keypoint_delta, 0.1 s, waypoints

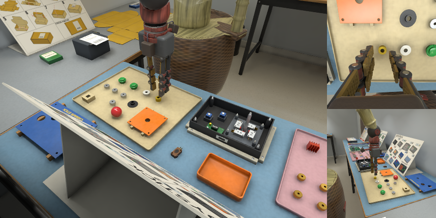R -23 394 555, 1 100 -1, -81 1 59, 31. Camera 457, -1 66 75, 100 1 0

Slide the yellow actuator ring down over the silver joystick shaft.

R500519501498500500498499500
